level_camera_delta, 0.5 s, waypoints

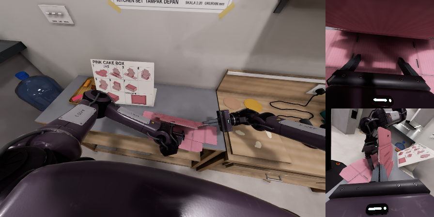R 229 529 278, -97 23 -6, -18 -56 81, 2. L 64 638 288, 18 69 70, 97 0 -25, 110. Base. Head 13 54. Camera 656, 0 81 58, 100 0 0

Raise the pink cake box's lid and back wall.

R517484563445520522498 L498507500498500501500 B500500500
